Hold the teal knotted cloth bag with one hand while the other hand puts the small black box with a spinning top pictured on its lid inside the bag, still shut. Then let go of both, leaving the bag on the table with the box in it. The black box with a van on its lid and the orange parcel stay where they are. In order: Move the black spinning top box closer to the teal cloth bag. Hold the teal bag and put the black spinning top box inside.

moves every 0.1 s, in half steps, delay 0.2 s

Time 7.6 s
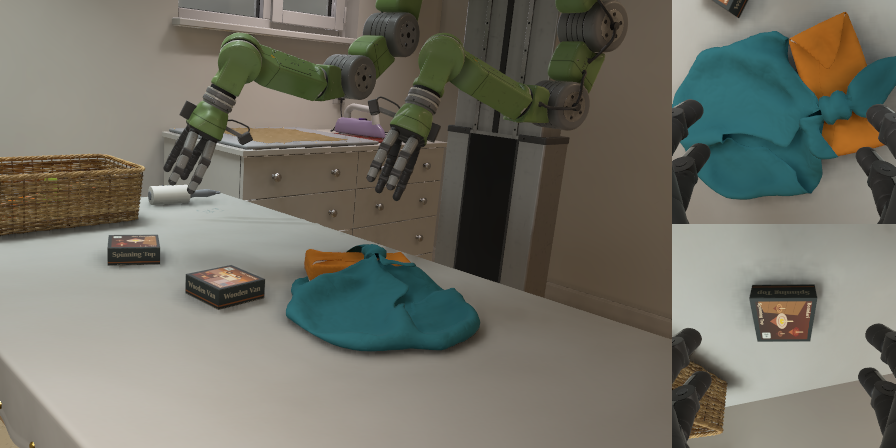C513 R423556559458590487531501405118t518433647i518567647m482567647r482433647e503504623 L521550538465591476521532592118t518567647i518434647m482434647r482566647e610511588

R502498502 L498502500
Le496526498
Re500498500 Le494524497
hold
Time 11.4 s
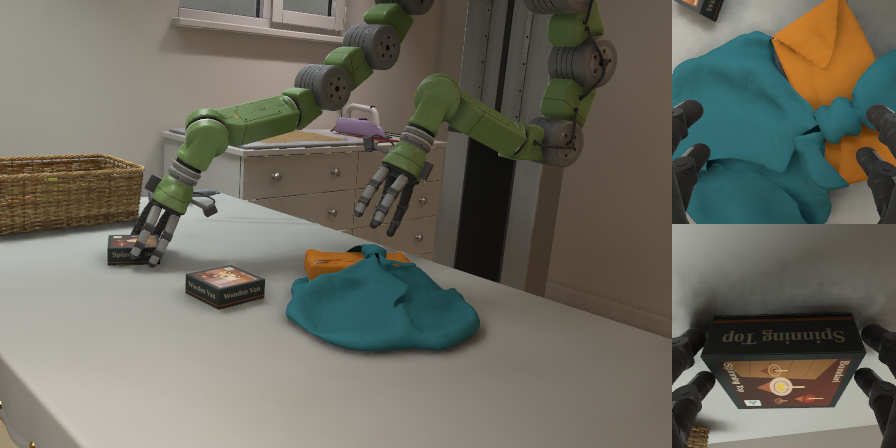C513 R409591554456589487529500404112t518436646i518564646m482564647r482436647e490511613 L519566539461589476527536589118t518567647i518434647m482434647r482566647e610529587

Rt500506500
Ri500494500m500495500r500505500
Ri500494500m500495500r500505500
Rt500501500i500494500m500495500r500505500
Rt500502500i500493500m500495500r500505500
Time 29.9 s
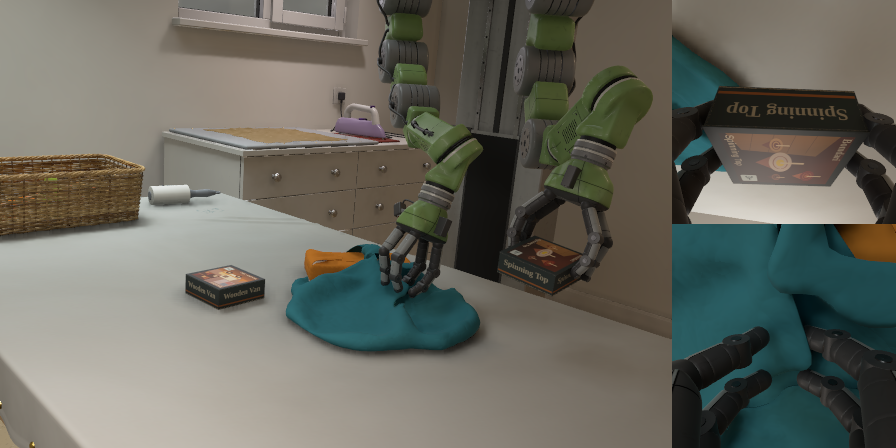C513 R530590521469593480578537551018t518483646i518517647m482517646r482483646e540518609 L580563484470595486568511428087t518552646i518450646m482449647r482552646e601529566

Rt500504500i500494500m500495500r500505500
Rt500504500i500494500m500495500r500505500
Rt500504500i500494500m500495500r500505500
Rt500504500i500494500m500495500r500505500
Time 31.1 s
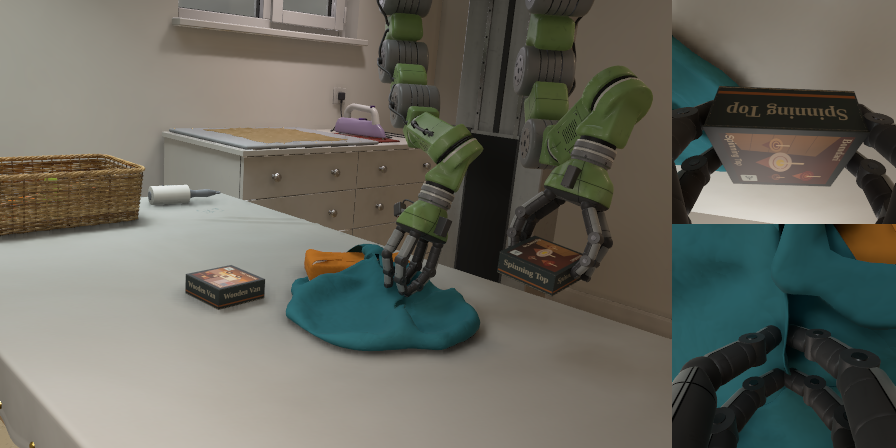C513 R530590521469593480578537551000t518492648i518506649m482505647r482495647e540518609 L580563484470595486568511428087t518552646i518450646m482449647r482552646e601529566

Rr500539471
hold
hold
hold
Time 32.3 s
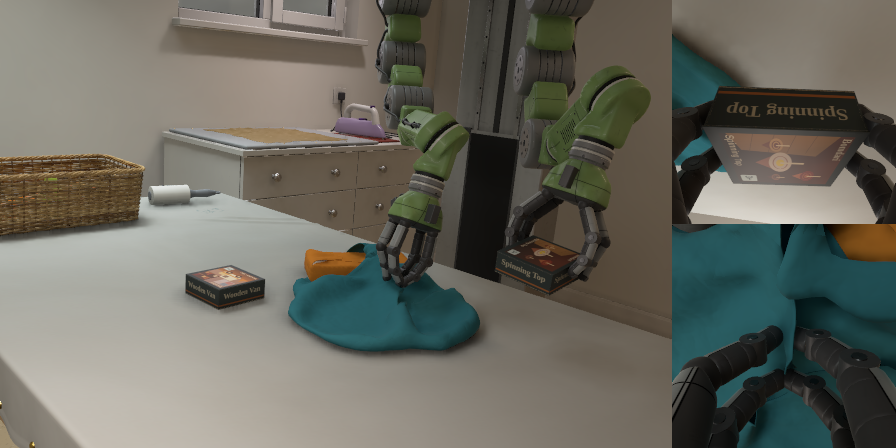C513 R528586520477594476588531536000t519492648i518506648m482504647r482495647e537519612 L579564485471595487567511426087t518552646i518450646m482449647r482552646e601529567

R490478503490518483500 L451514568501528494500
R488476501488518483500 L449512568501526494500
R486472501486512481500 L451512566499524494500
R480466502484508480500 L451514566499522492500
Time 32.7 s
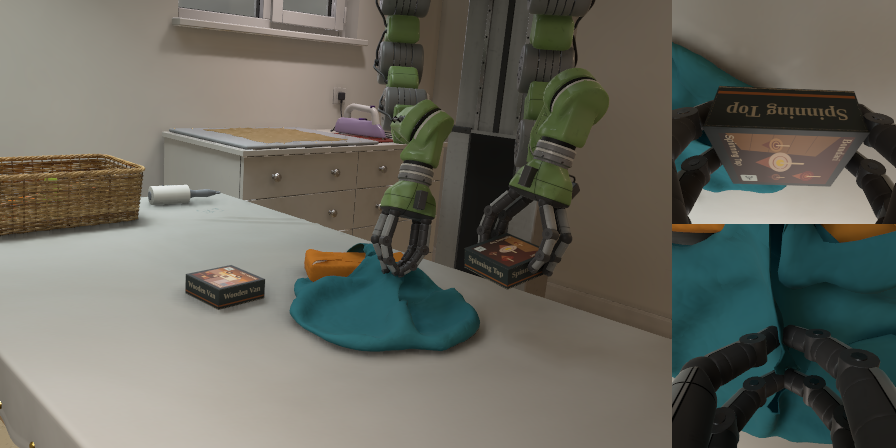C513 R527582520485595472595521521000t518492648i518506648m482504647r482495647e534520615 L570567498474596492553507416087t518552646i518450646m482449647r482552646e600530575

R476464505484502480500 L448516564499518492500
R475460507484498480500 L446516562499512494500
R477462507484498482500 L444518560497506494500
R480468504486498485500 L445522554497504494500
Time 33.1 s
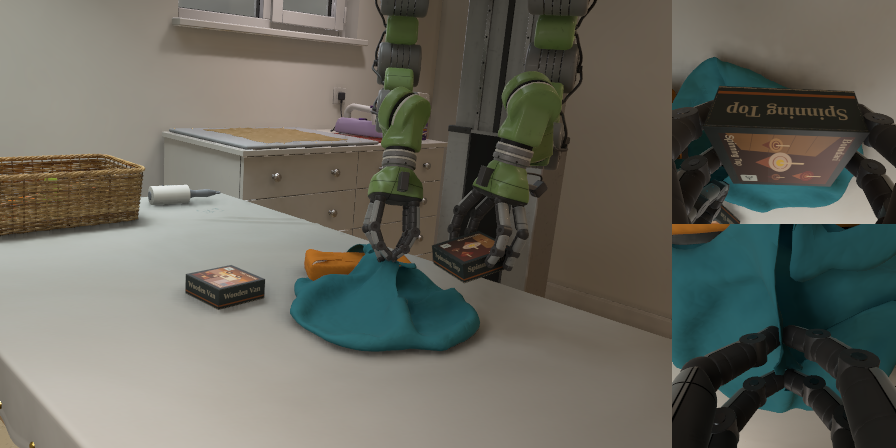C513 R523575520496592462599509513000t518492648i518506648m482504647r482495647e531522620 L559570511479598495540504408087t518552646i518450646m482449647r482552646e601531582

R488480503491498493500 L449524536498502496500
L458522517
L475514507
hold
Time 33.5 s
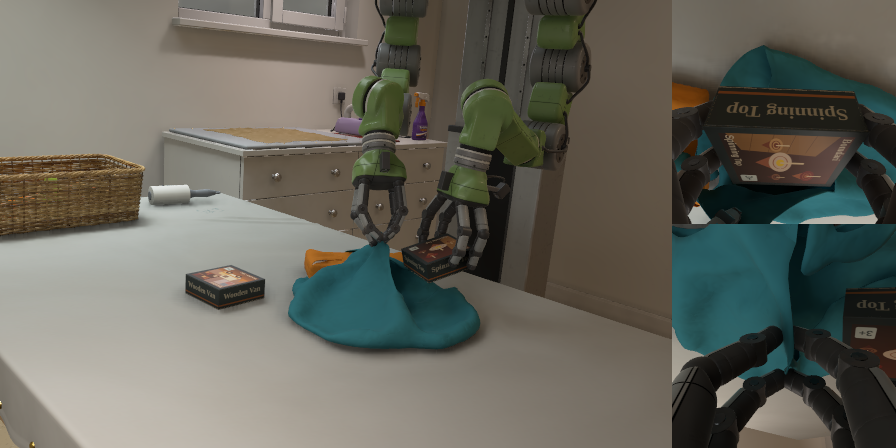C513 R519569520506588454599500514000t518492648i518506648m482504647r482495647e528523625 L548574522484598494537500407087t518552646i518450646m482449647r482552646e603532585

hold
hold
hold
hold
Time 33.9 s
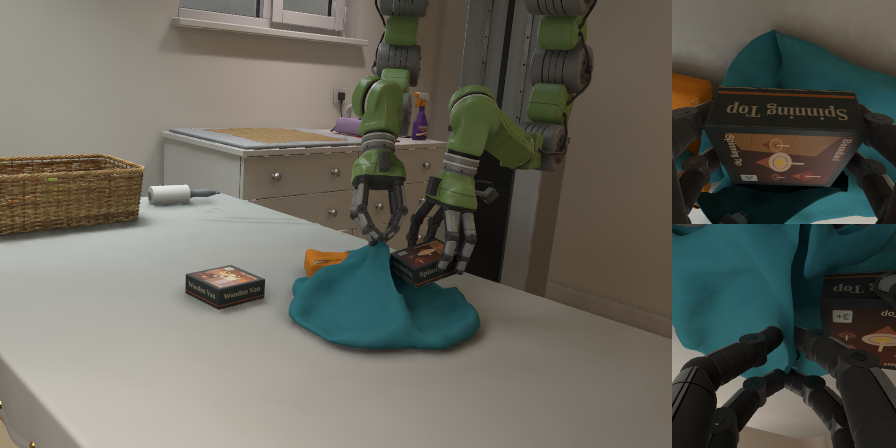C513 R519569520506588454599501514000t518492648i518506648m482504647r482495647e528523625 L544577522483598494537501407087t518552646i518450646m482449647r482552646e602532584

L500498500
hold
R494498501 L490510497
R488498497 L475526493
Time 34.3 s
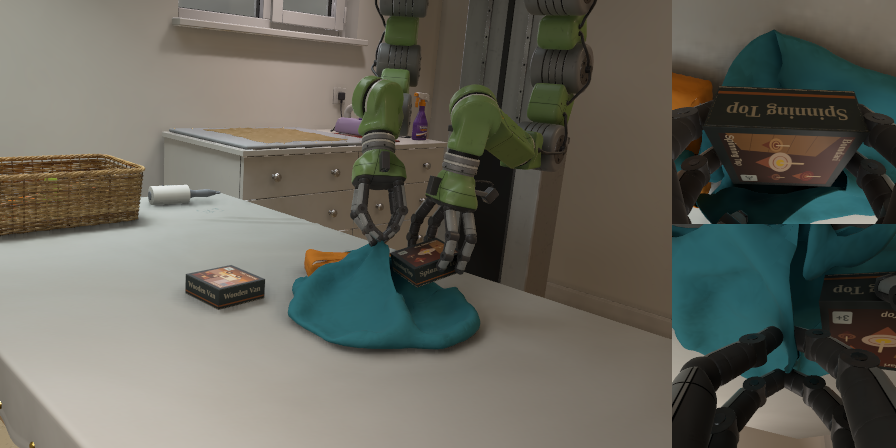C513 R520569520506588454599501514000t518492648i518506648m482504647r482495647e528523625 L544576522483598494537501407087t518552646i518450646m482449647r482552646e602532584

R483498496 L467532489498500502500
R481498496 L463528488498500504500
R481496496 L460522486497500506500
R484498498 L458516486495500511500
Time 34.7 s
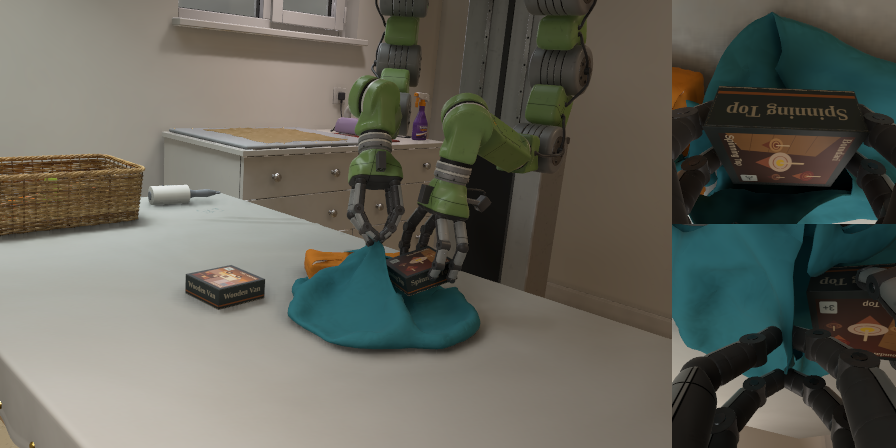C513 R517569519506588454599500514000t518492648i518506648m482504647r482495647e528523624 L540581521483598494537501407087t518552646i518450646m482449647r482552646e600533582

R484498498 L460512486494500515500t500478499i500533496m500533496r500467496
R482496498 L463512488494500515500
R481496496 L467514489494500515500
R483498496 L469512489492500517500
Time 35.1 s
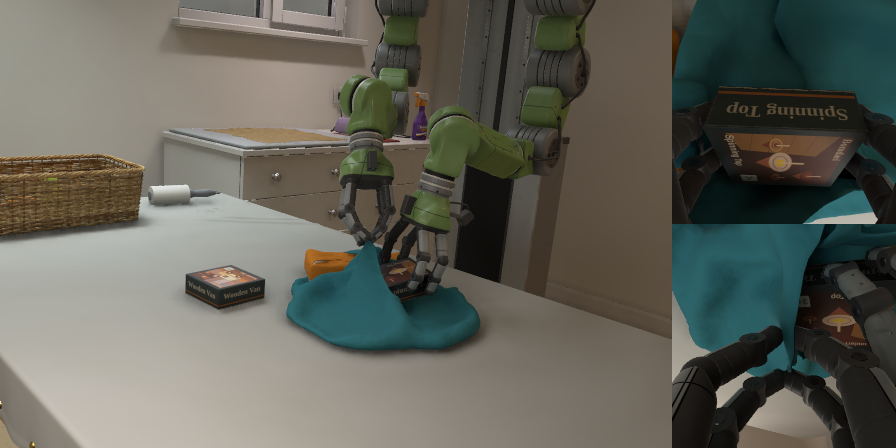C513 R514569518506588454599501514000t519493647i518506648m482504647r482495647e526522622 L531585517476597491537501407086t518552647i518450646m482449647r482551646e598534579

R483498496 L469512489494502517500
R484496498 L465512490496504515500
R488496499 L463508490495506509500
L465504494497508506500
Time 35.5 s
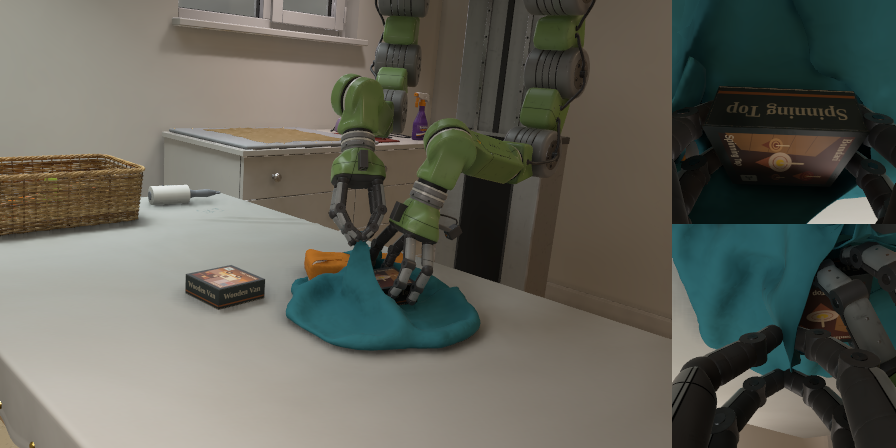C513 R510568517506588454599500514000t519493647i518506648m482504647r482495647e525522621 L524588514466593487536501407086t518552647i518450646m482449647r482551646e597535579

L477502496
L492500499
hold
hold
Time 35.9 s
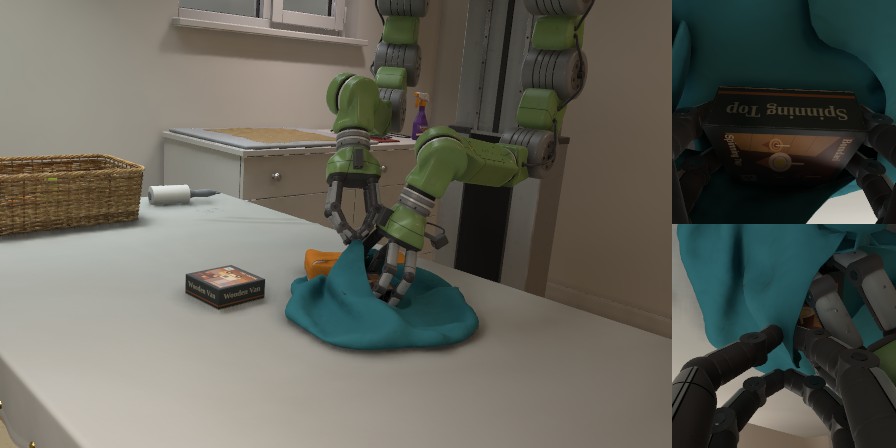C513 R508568517506588454599501515000t519493647i518507649m482504647r482495647e524521620 L517590512461591488532501405086t518552647i518450646m482449647r482551646e595535576

Rt499529482
R500500502
Ri500456467
hold
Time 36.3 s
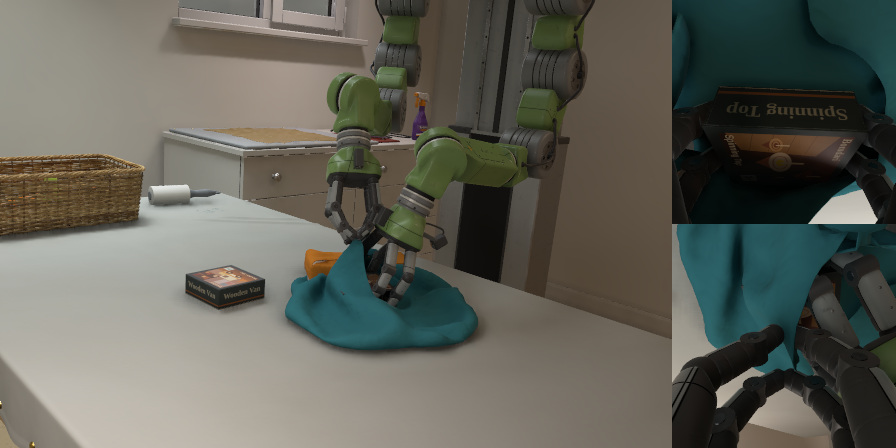C513 R508568517506588454599501514000t520494647i518507649m482504647r482495647e524521620 L517590512461591487532501405086t518552647i518450646m482449647r482551646e595535576

hold
Rt499525484
Ri500455466
hold
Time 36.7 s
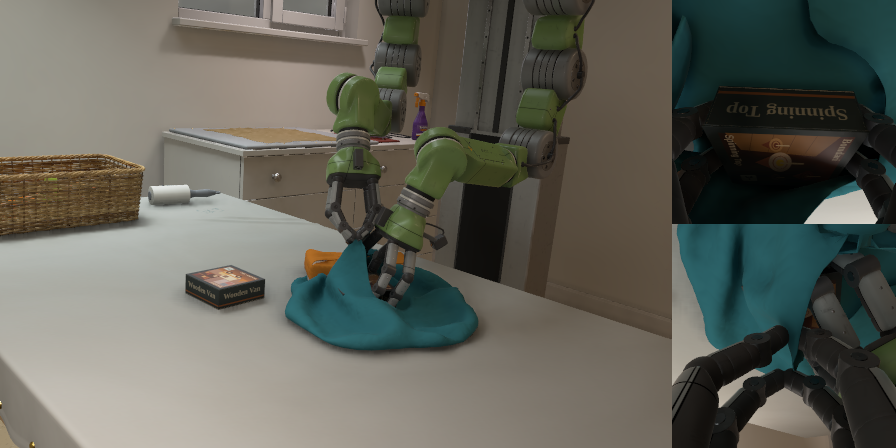C513 R508568517506588454599501514000t519497645i518508650m482504647r482495647e524521620 L517590512461591487532501405086t518552647i518450646m482449647r482551646e595535576

hold
Lt500484500i500525499m500525499r500475499
Lt500496501i500507501m500507501r500492501
Lt500506500i500493500m500493500r500506500
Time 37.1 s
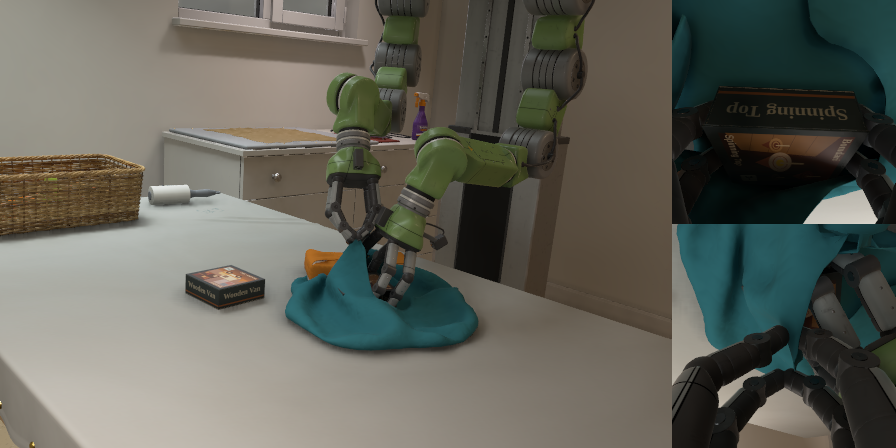C513 R508568517506588454599501515000t519497645i518508650m482504647r482495647e524521620 L517590512460591487532501405086t518552647i518450646m482449647r482551646e595535576

Lt500507500i500491500m500492500r500508500
Lt500507500i500491500m500492500r500508500
Lt500503500i500495500m500493500r500505500
Li500499500m500496499r500501500
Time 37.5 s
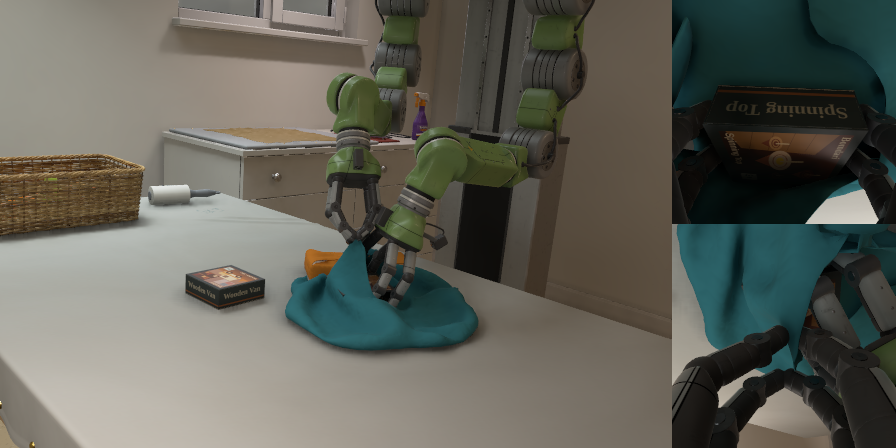C513 R508568517506588454599501515000t519497645i518508650m482504647r482495647e524521620 L517590512460591487532501405097t518557647i518444647m482444647r482556647e595535576

L502496504
L519482508500498498500
L540464514500496498500
L560452518500494500500m500501500
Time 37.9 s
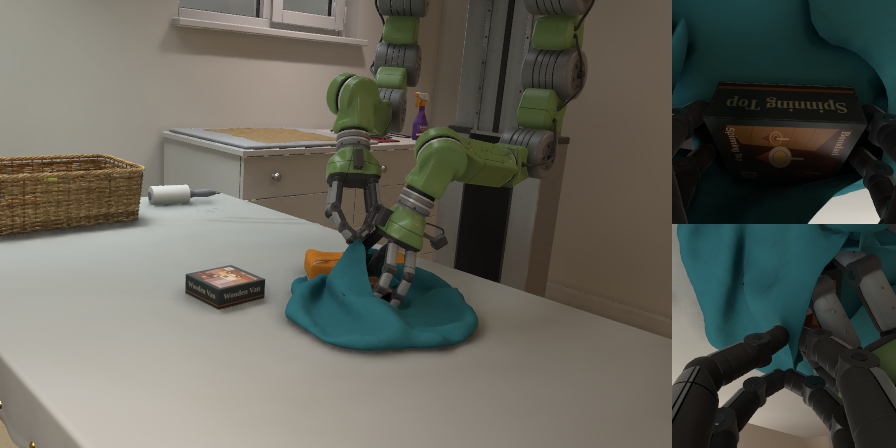C513 R508568517506588454599501515000t519497645i518508650m482504647r482495647e524521620 L517590512460591487532501405104t518560647i518440647m482438646r482560647e595535576

L570448519502492500500m500502501
L580450512504492498500
L585454503508490497500m500502500
L590456492510488497500
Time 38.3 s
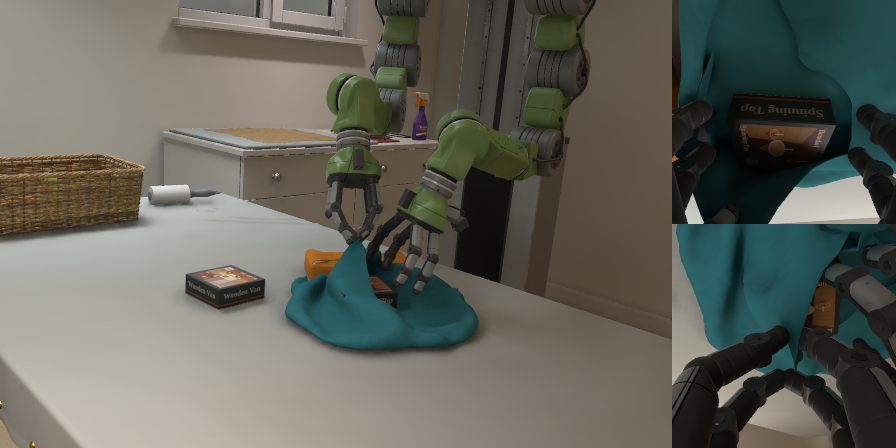C513 R508568517506588454599501515000t519497645i518508650m482504647r482495647e524521620 L528581515461591486536501407104t518560647i518440647m482439646r482560647e601534583

R502500502 L591460486512488497500
R525502503504500500500 L590462478512488497500
R551504505508500501500 L589462470510486495500
R567506505508500501500 L586464461510484495500
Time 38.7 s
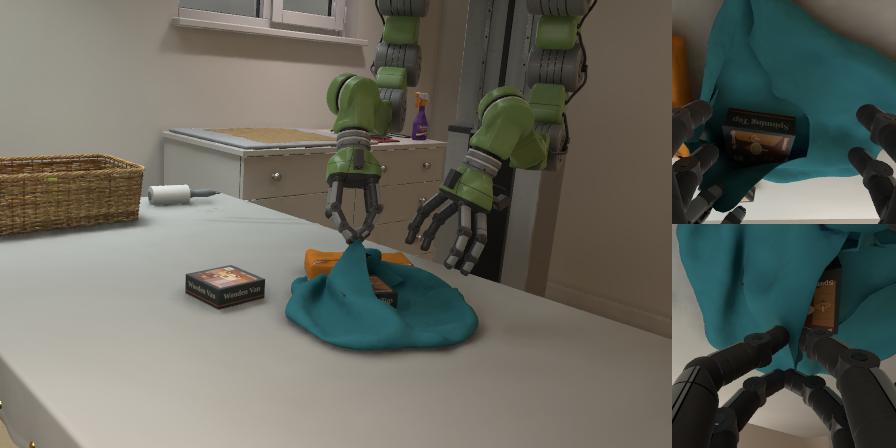C513 R508568517506588454599501514000t519497645i518508650m482504647r482495647e524521620 L546572514464592489543506410104t518560647i518440647m482441646r482560647e604532588

R573510506508500503500 L581464451509484493500
R574514510507500505500 L574464438507482493500
R572520512503502506500 L567466431505482493500
R568528515497502508500e515504508 L563466429505482491500e496492422
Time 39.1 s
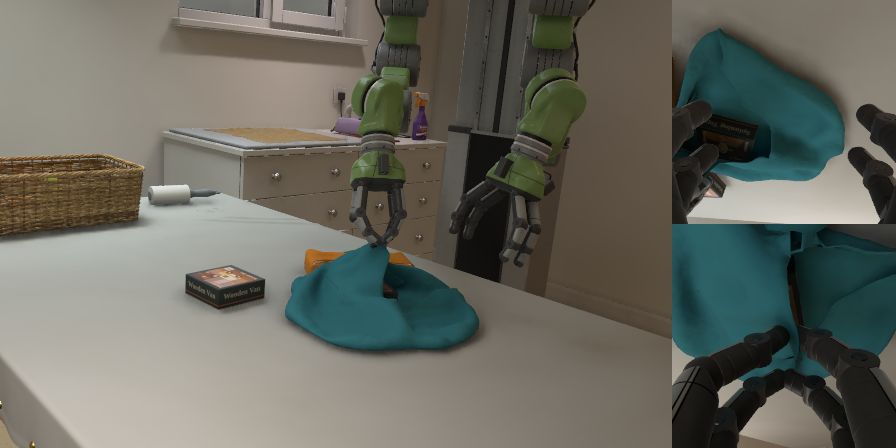C513 R521570518505591459599501514000t519497645i518508650m482504647r482495647e528521619 L564564506467594491553511416104t518560647i518440647m482441646r482560647e601529583

R564532517493502509500 L557466432505482491500
R558534518493502509500 L548472443503484494500
R554532516493502509500 L536480460502488496500
R546532513 L520486480500492496500
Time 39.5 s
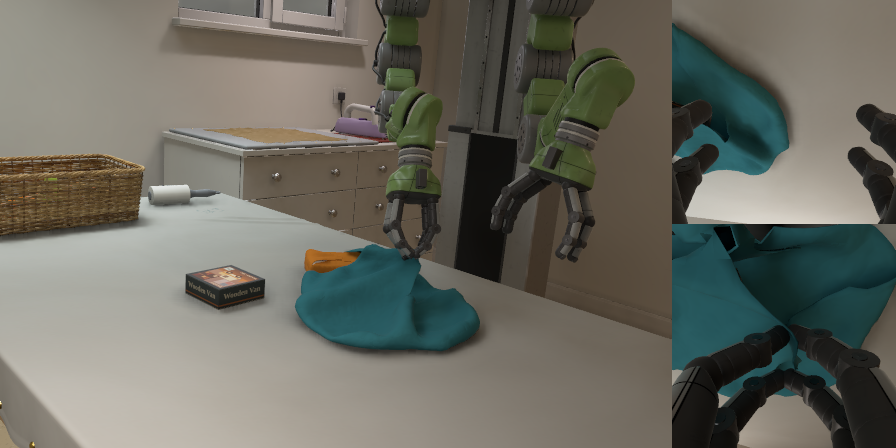C513 R535576520499591458599507513000t519497645i518508650m482504647r482495647e534523623 L578557491473596492564512424104t518560647i518440647m482441646r482560647e600527567

R535530510496500502500
R519518506
R507506505 L498498502
hold
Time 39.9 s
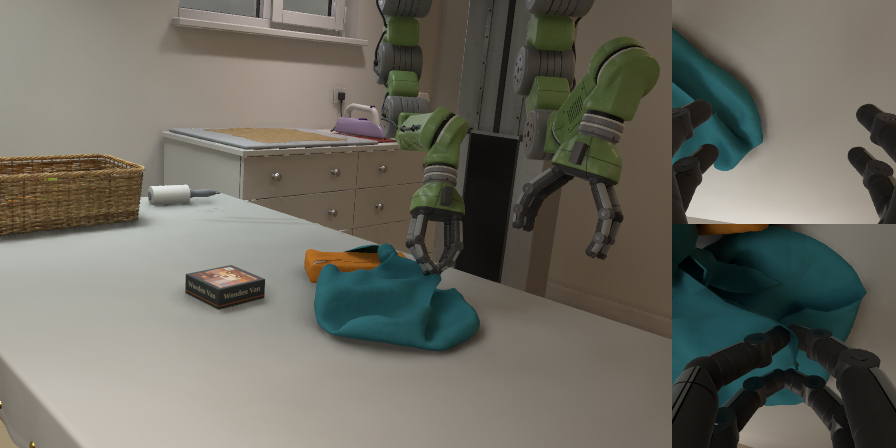C513 R545583522495589455599512512000t519497645i518508650m482504647r482495647e537525627 L583555485475596491569511428104t518560647i518440647m482441646r482560647e601524562

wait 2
Rt499521487i500459470m500465475r500535475
R500498502t499505495i500479485m500484489r500516489
Rt499487501i500505495m500509498r500491498
Rt499481502i500515498m500518500r500482500
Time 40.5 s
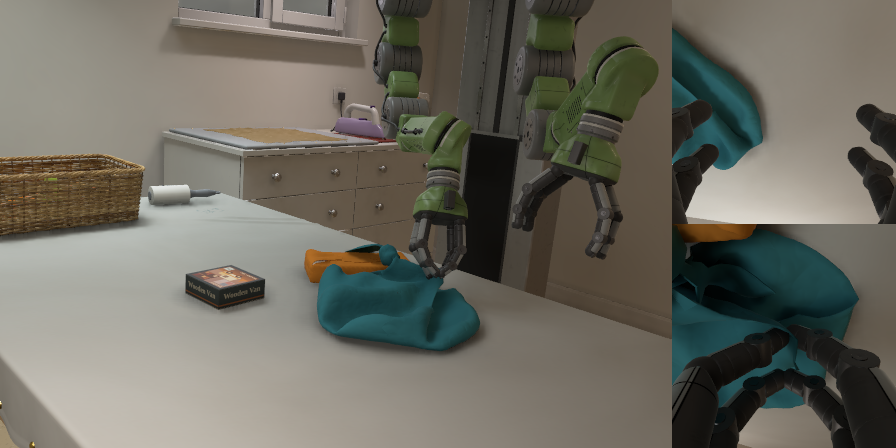C513 R546584523495589455599512512000t519497645i518508650m482505647r482495647e537526627 L583555485476597491569511428104t518560647i518440647m482441646r482560647e601524562

Rt500479503i500517499
Rt500489501i500513501
Rt500497500i500505500
Rt500501500
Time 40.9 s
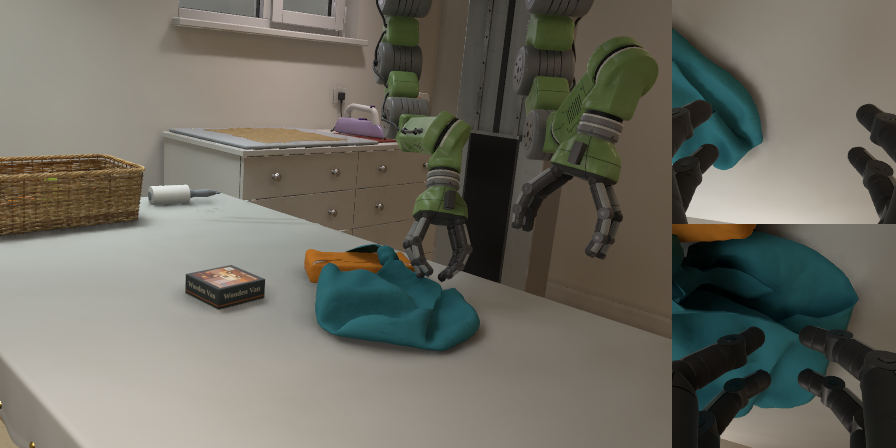C513 R546584523495589455599512512028t518477647i518521646m482520647r482480647e537526627 L583555485476597491569511428104t518560647i518440647m482441646r482560647e601524562

R500488502506500499500t500496500i500505500m500507500r500494500
R500470500516500498500t500494500i500507500m500508500r500492500
R500450498524500495500
R498438498529500493500t500497500
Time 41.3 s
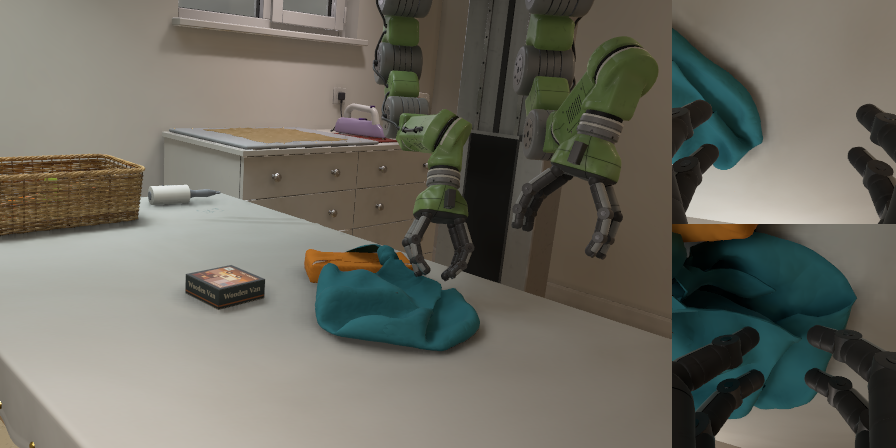C513 R546582523495590458599511512036t518474647i518526646m482525647r482475647e537525627 L583555485476597491569511428104t518560647i518440647m482441646r482560647e601524562

R486432499531500493500
R462430504530498495500
R435442513520500498500
R413458517506500501500
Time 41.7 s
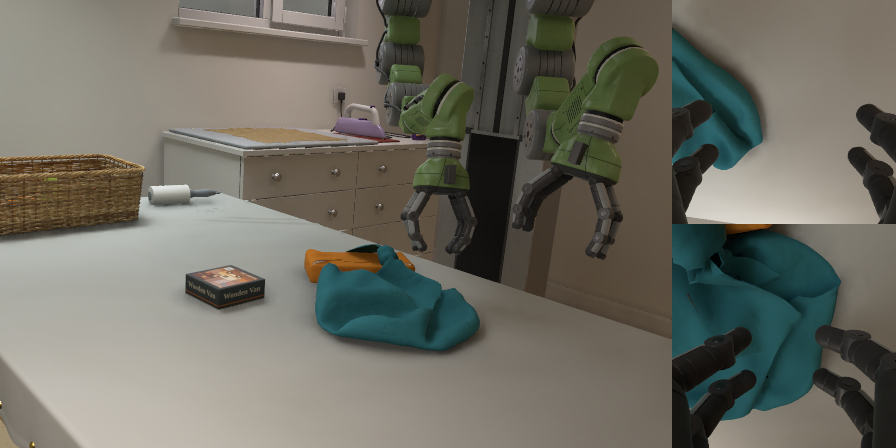C513 R544570523499597477599504514045t518470647i518530646m482530647r482470647e537517616 L583555485475597491569511428104t518560647i518440647m482441646r482560647e601524562

R402474523498500504500
R398476523495500507500 L500498504
R398478521495502507500
R399480519495502507500
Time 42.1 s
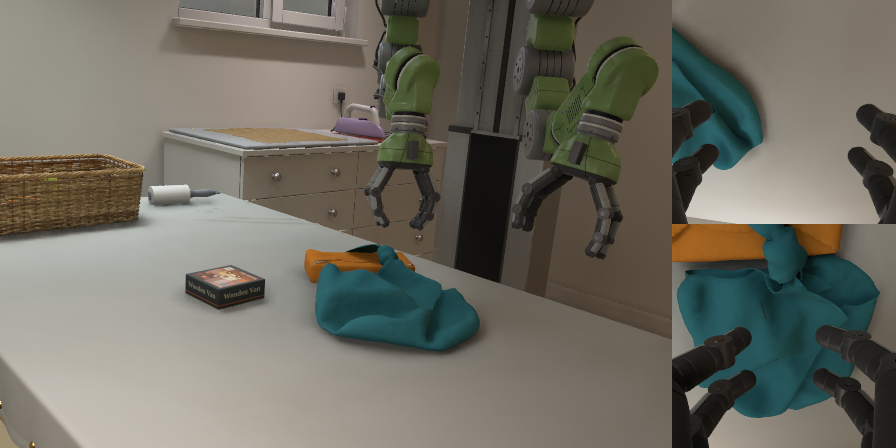C513 R525562526498598481599504514045t518469647i518531646m482530647r482470647e532513614 L583555485475597491569511428104t518560647i518440647m482441646r482560647e601524562

R413480517495500507500
R431486515
R457488511498500502500
R481494506
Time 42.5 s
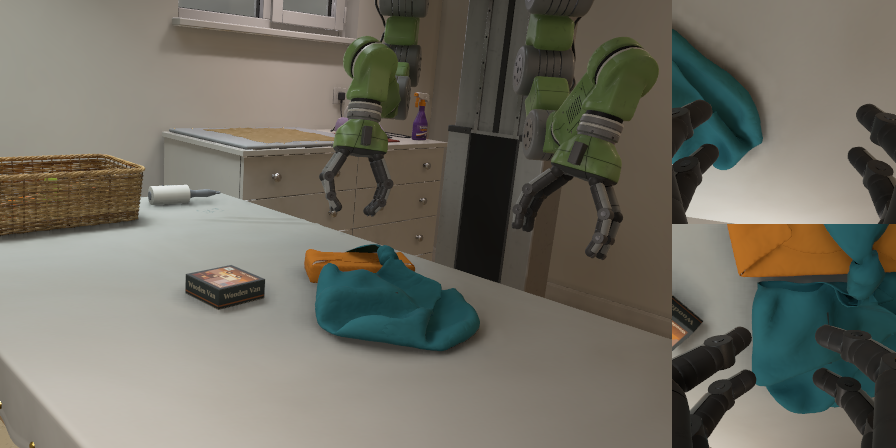C513 R506558529495597477599509514045t518469647i518531646m482530647r482469647e526514617 L583555485475597491569511428104t518560647i518440647m482441646r482560647e601524562

hold
hold
hold
hold
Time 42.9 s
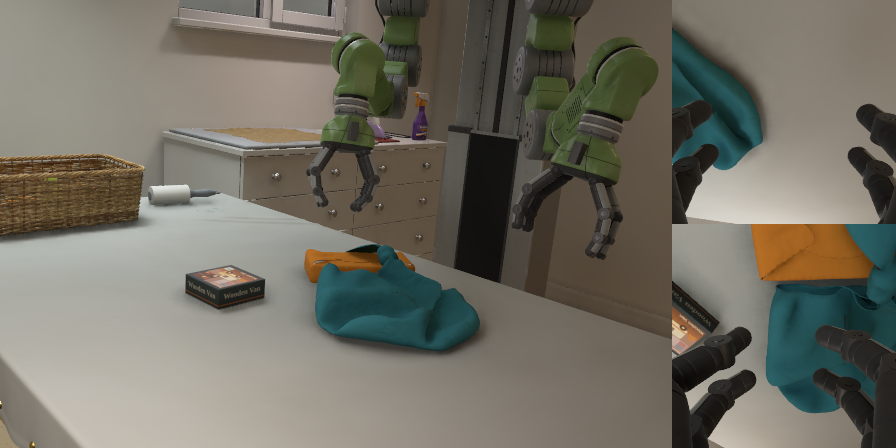C513 R502557530494597476599509514045t518469647i518531646m482530647r482469647e524513618 L583555485475597491569511428104t518560647i518440647m482441646r482560647e601524562

hold
hold
hold
hold
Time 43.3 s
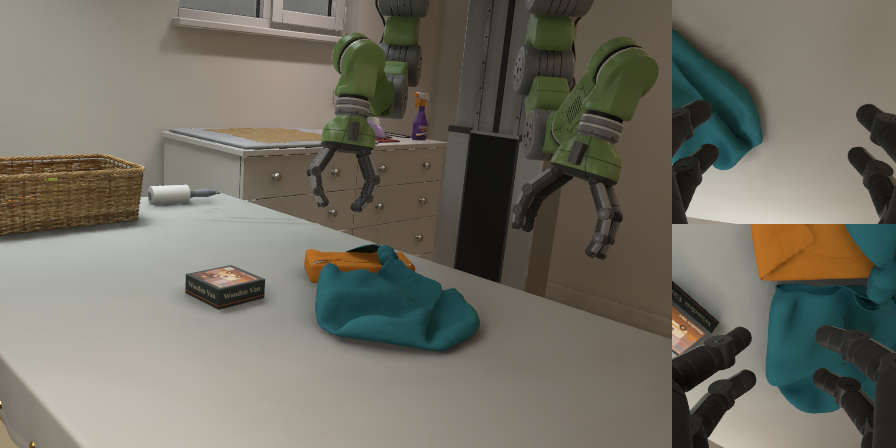C513 R502557530494597476599509514045t518469647i518531646m482530647r482469647e524513618 L583555485476597491569511428104t518560647i518440647m482441646r482560647e601524562

hold
hold
hold
hold
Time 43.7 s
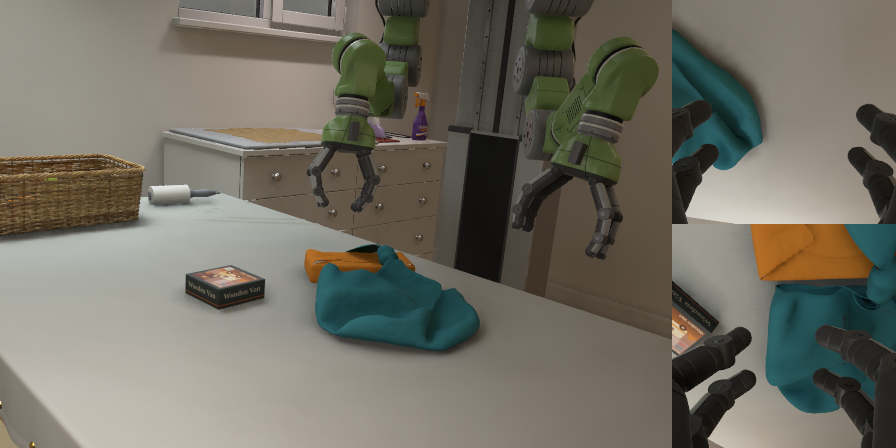C513 R502557530494597476599509514045t518469647i518531646m482530647r482469647e524513618 L583555485476597491569511428104t518560647i518440647m482441646r482560647e601524562

done
